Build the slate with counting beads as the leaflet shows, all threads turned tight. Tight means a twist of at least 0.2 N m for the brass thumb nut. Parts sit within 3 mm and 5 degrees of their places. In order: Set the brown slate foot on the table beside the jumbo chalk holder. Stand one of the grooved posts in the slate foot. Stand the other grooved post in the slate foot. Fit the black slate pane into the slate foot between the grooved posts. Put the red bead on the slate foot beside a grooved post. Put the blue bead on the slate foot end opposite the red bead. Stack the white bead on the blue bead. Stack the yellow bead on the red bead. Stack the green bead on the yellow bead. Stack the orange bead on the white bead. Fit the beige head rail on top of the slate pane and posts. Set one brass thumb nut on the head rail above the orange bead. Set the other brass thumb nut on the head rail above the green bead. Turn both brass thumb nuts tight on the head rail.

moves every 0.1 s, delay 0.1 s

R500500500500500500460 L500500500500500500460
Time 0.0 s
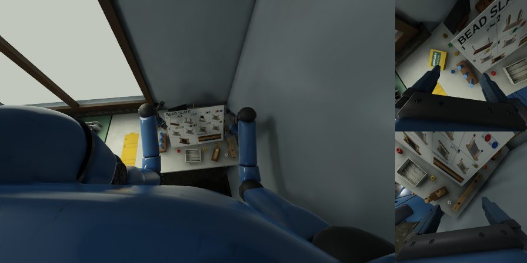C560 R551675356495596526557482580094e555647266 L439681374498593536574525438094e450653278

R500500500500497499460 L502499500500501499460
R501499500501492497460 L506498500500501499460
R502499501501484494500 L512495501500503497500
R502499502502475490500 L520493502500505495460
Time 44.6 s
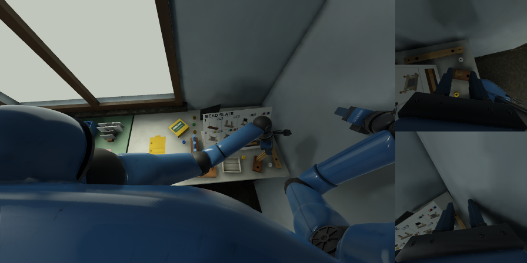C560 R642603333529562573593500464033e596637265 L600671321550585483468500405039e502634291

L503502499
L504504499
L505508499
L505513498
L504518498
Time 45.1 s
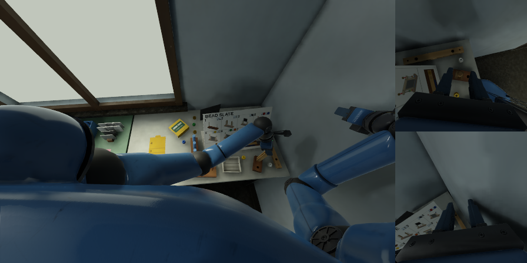C560 R642603333529562573593500464033e596637265 L601673321550585483468500405039e503633291

L503521499
L502521499
L501518499
L500512499
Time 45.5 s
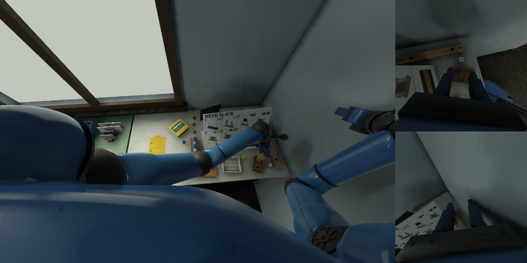C560 R642603333529562573593500464033e596637265 L602681320550585483468500405039e503633291

L500507500
L500504500
hold
hold
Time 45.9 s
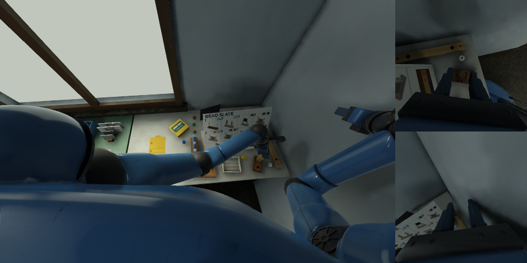C560 R642603333529562573593500464033e596637265 L602685320550585483468500405039e503633291

L501500499500500500461
hold
hold
hold
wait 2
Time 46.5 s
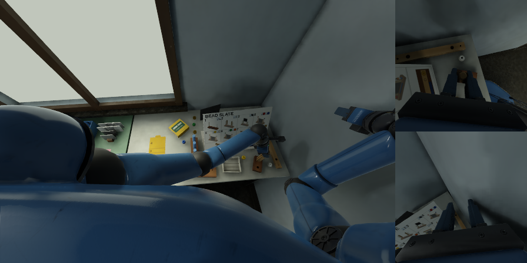C560 R642603333529562573593500464033e596637265 L602685320550585483468500405021e503633291

L501499500
L501495500
L501490499
L501483499
L501479499
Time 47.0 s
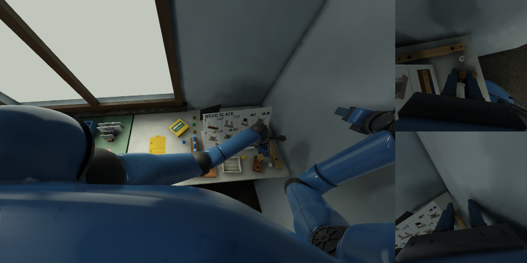C560 R642603333529562573593500464033e596637265 L602683320550585483468500405021e503633291

L501482499
L501488499
L501493499
hold
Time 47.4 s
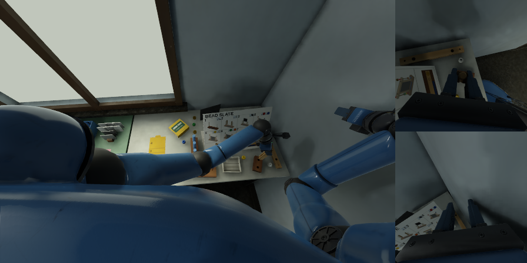C560 R642603333529562573593500464033e596637265 L602676320550585483468500405021e503633291

L501500500
hold
hold
L497498500
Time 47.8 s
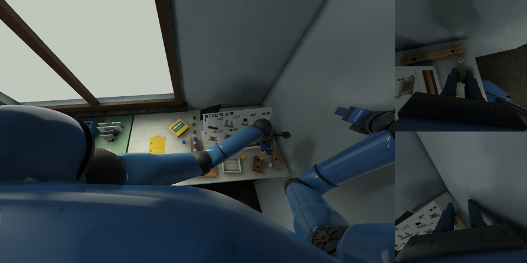C560 R642603333529562573593500464033e596637265 L602675320550585483468500405021e503633291

L491494501
L480489503
L468486505500499500500
L458489508500498500500
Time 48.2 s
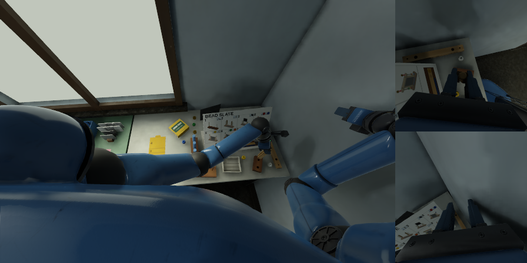C560 R642603333528562573593500464033e596637265 L597673321550585483468500405021e499636291

L451494511500496501500
L447500511499495501500
L445503510499494500500
L444503507500494500500
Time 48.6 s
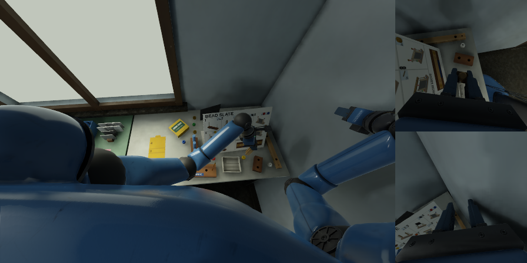C560 R642603333529562573593500464033e596637265 L576669326551585486473500404021e485644288

L443502503500493500500
L443500499500493500500
L443498495500493501500
L444495490500493501500
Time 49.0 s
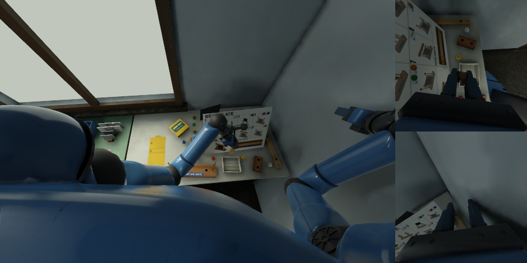C560 R642603333529562573593500464033e597637265 L551670328554584491483500401021e468651280

L446494486500493500500
L452496480500494500500
L459500475500495501500
L469509469500496501500
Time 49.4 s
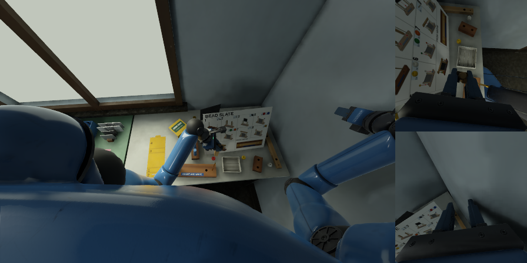C560 R642603333529562573593500464033e597637265 L527668322554584497494500400021e454654265

L479518465
L487520468500499500500
L493517475
L496511485
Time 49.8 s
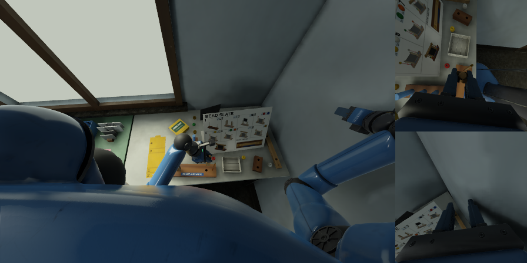C560 R642603333529562573593500464033e597637266 L517674309554584499498500400021e441652248

L498505492
hold
hold
L501500499
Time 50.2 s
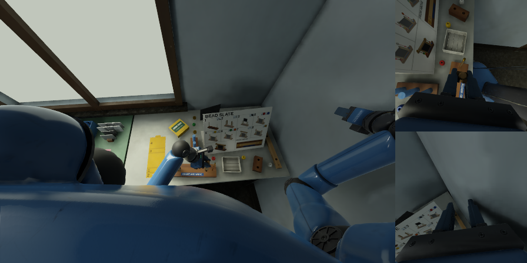C560 R642603333529562573593500464033e596637265 L515677304554584499498500400021e437650243

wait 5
L501500500
L501502500
L501503499500500501500
L501504499
L501505499
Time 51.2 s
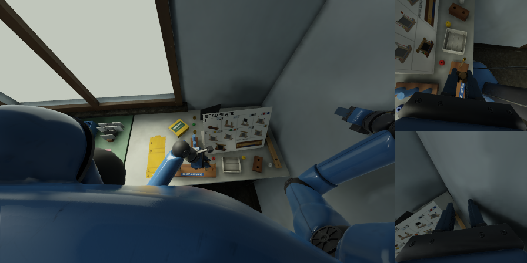C560 R642603333529562573593500464033e596637265 L515678304554584499498500400021e437650243

L501505499
L501505499
L500505499
L500505499
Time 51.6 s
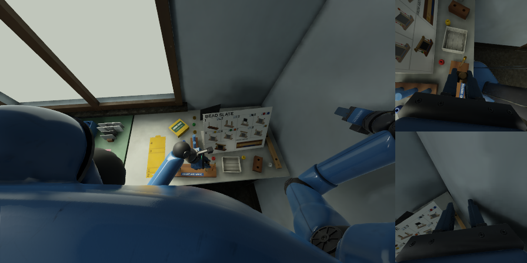C560 R642603333529562573593500464033e596637265 L515680304553585499498500400021e437650243

L501505499
L501505500
L501505500
L501505499
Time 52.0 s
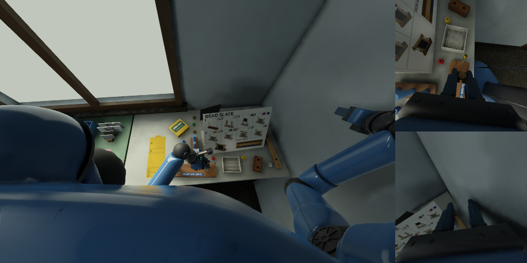C560 R642603333529562573593500464033e596637265 L515683304553585499498500400021e436650242

L501505499501500501500
L501504499
L501503500
L501502500
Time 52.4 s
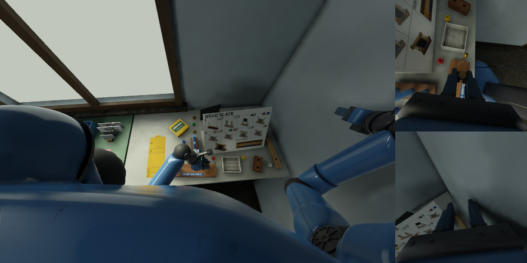C560 R642603333529562573593500464033e596637265 L515685304553585499498500400021e436650242

hold
hold
L501501500500500500513
hold
L501501499
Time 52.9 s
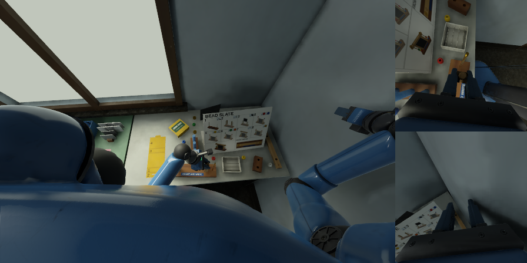C560 R642603333529562573593500464033e596637265 L515686304553585499498500400021e436650242

hold
hold
hold
R500502498500501500500 L500498500
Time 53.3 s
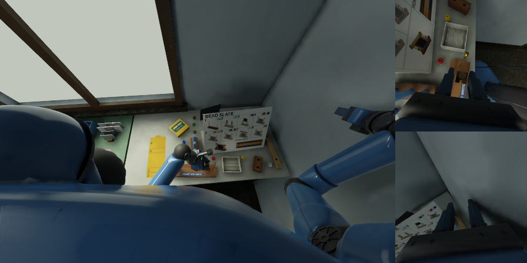C560 R642603333529562573593500464033e596637265 L515686304553585499498500400034e436650242

R495505499499500500500 L499494500
R484513500497497501500 L496486500
R471521501496494501500 L492475500
R460527502494493501500 L493468503501500499492
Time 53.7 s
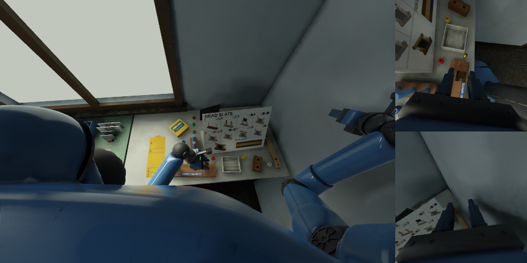C560 R637607333526564572594500466034e593638265 L513682304553585499498500400034e436650242

R454531502493492502500 L497464507502500498500
R454531502493491502500 L507464515504501496500
R459528501494492502500 L521466523506502494500
R468523500495494502500 L532466528508502491500
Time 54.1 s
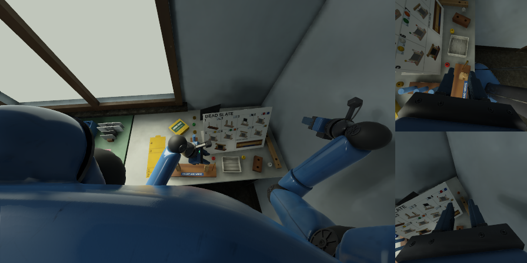C560 R618620334516571568598499478034e582645262 L515666309557582502497505400030e441651246

R479516500497496501500 L539465530510501489500
R489508500 L541463530510502489500
R496503500499499500500 L541459527510502488500
R499500500 L540457524510502487500
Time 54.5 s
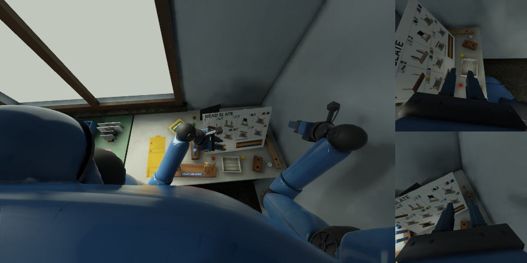C560 R610626333512574566598500483034e575648258 L531650322569571511496520402026e450654261

L539455521509502487500
L538452518508502488500
L537450515508503488500
L535451512508503488500
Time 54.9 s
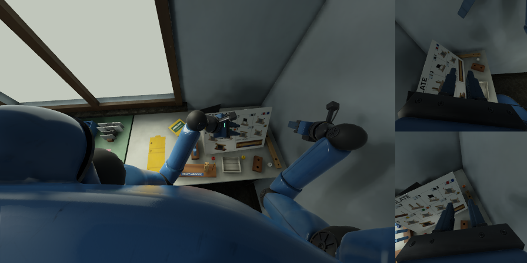C560 R609626333512574566599499483034e575648258 L549630331581555517498533406026e462653275

L532453512507502488500
L527465517505501491500
L520484527501498496500
L513504538498496501500
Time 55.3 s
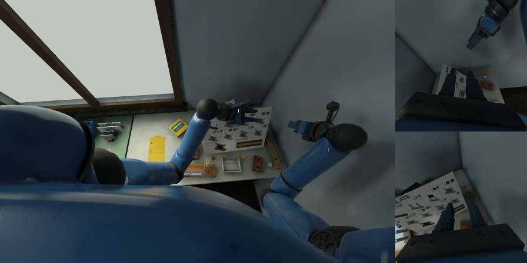C560 R609626334512574566599499483034e575648258 L562612338589542519501541409026e473648286

L507520546496494504500
L501529549494493506500
L496534550493493507500
L493535550493493507500
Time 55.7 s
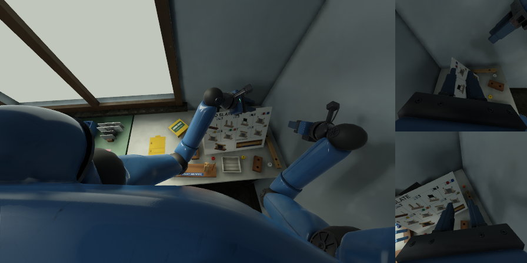C560 R609626333512574566599499483034e575648258 L565622358584549524506534406026e477645295

L490536549493493507500
L486538548493492508500
L483539546493492508500
L479539544492492507500
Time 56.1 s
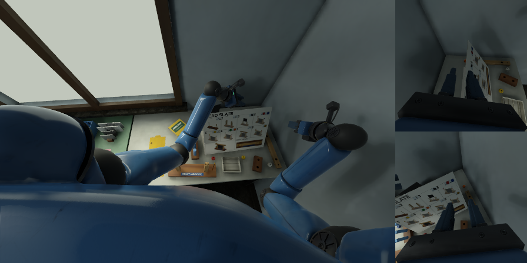C560 R609626333512574566599499483034e575648258 L560638379575561526513525404026e478640304

L476539542492493507500
L472539540491493507500
L469540536491492507500
L466540533491492507500
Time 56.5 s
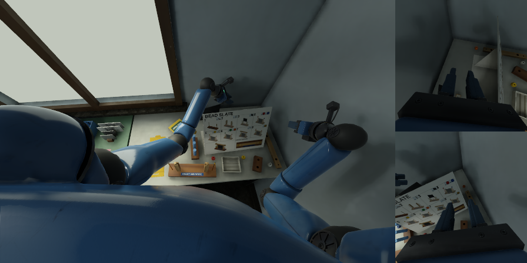C560 R609626333512574566599499483034e575648258 L550655398566571525521514403026e477635313

L463540530491492507500
L465535524491493506500
L470528517493495505500
L478518511495496503500
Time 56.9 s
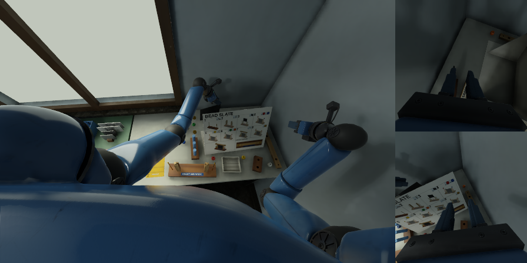C560 R609626333512574566599499483034e575648258 L535671410556580521531503405026e474629322

L487510505497498502500
L495503501499499501500
L499501499
hold
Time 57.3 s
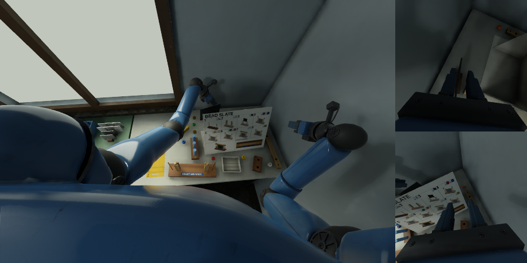C560 R610626333512574566599499483034e575648258 L530675412554582519533500406026e473627325

L500500500
hold
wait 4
L499499500
hold
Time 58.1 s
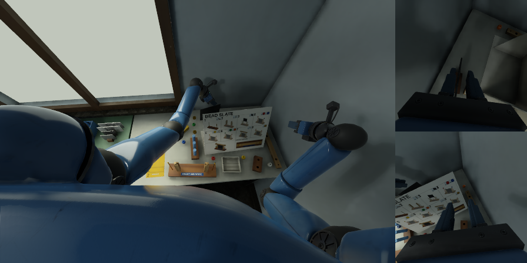C560 R609626334512574566599499483034e575648258 L530675412554582519533500406026e473627325

hold
hold
L501502500
L501506501
L502511502
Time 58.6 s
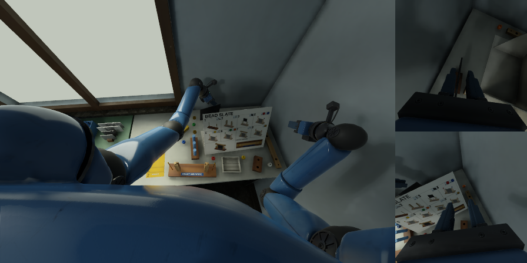C560 R610626334512574566599499483034e575648258 L530676412554582519533500406026e473627325

L502517502
L501520501
L500520500
L500515500
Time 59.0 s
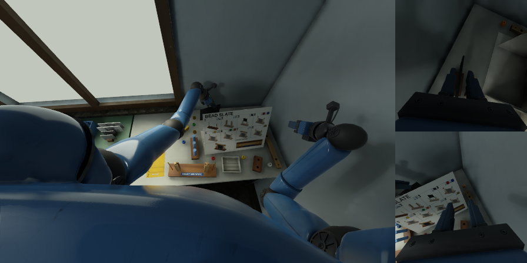C560 R609626333512574566599499483034e575648258 L530684413554582519533500406026e473625326

L500509500
hold
L499501499
L499500500500500500474
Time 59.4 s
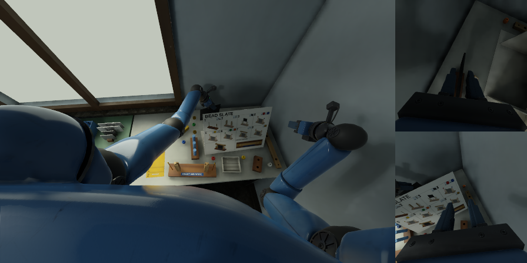C560 R609626333512574566599499483034e575648258 L531687413554582519533500406026e474624327

hold
L500499500
hold
hold
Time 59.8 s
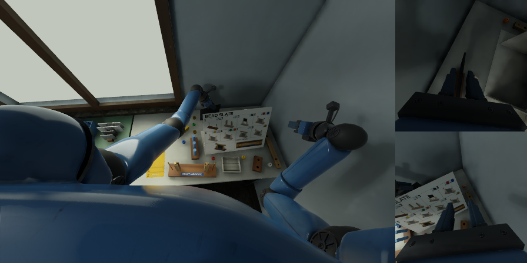C560 R609626333512574566599499483034e575648258 L530688413554582519533500406019e473624327

hold
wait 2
L500499500
L500495500
L500488500
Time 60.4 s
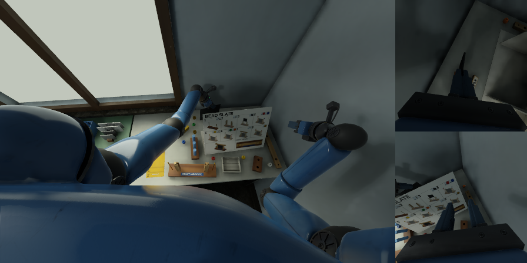C560 R609626333512574566599499483034e575648258 L530687413554582519533500406003e473624327

L500480500
L500475500
L500478499
L500484499
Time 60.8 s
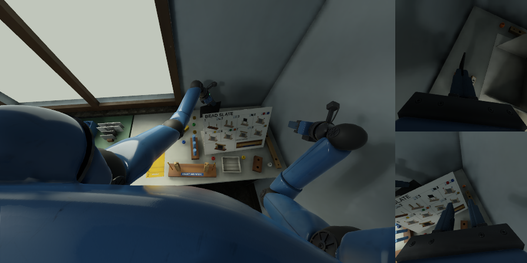C560 R609626333512574566599499483034e575648258 L530679413554582519533500406003e473625326

L500492500
hold
hold
hold
L498495495
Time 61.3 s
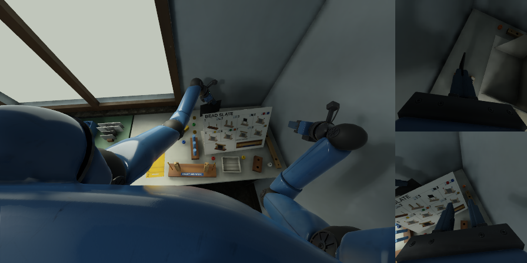C560 R609626333512574566599499483034e575648258 L530676413554582519533500406003e473626326

L495492490
L491487482
L488484476
L489485478
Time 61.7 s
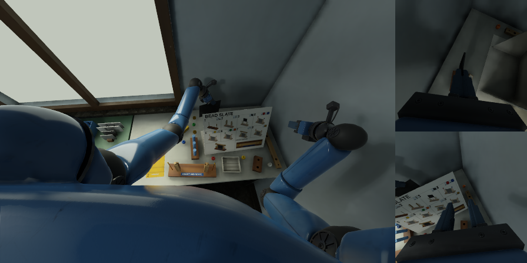C560 R609626333512574566599499483034e575648258 L528673409554582519533500406003e471630321

L493489484
L497494492
L499498497
hold
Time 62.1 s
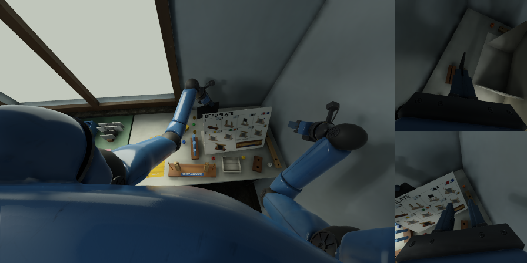C560 R610626334512574566599499483034e575648259 L525669402554582519533500406003e469635316

hold
B499501500
B496504500
B491511500
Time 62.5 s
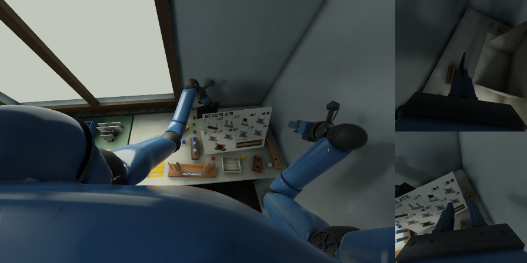C560 R609626333512574566599499483034e575648258 L525669402554582519533500406003e469635315

B484520500
B478527499
B474533499
B471537499
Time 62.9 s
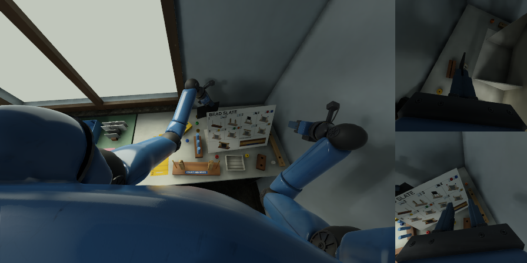C560 R609627333511575566599500483034e573648257 L524669401554582519533500406003e467635315

L498499499 B469539500
B468539499
B470538499
B473535499
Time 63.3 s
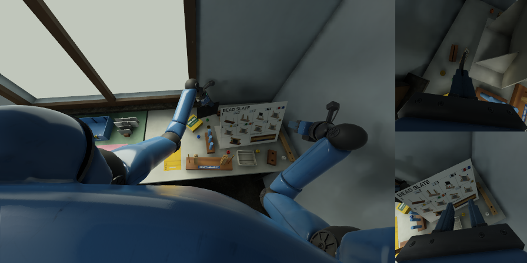C560 R610626333512574566599499483034e575648258 L525669402554582519533500406003e469635316

B476530500
B480524500
B486518499
B493510499
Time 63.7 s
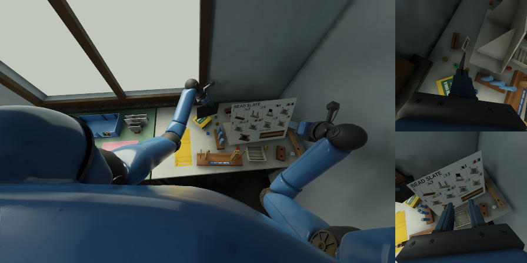C560 R610626334512574566599499483034e576648259 L525669402554582519533500406003e470635316

hold
hold
hold
hold
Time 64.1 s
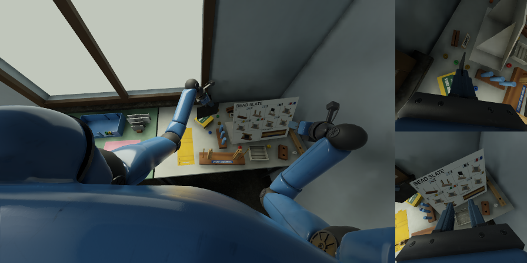C560 R610626333512574566599499483034e575648258 L525669402554582519533500406003e469635316

hold
hold
hold
hold
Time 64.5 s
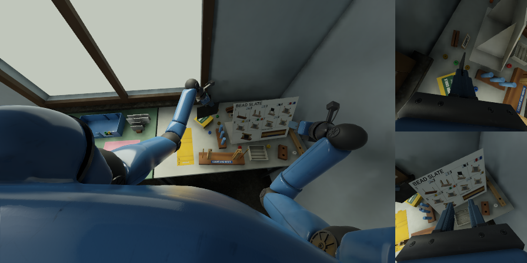C560 R610626334512574566599499483034e575648258 L525669402554582519533500406003e469635316

hold
hold
L502496495500501500500
L504492489
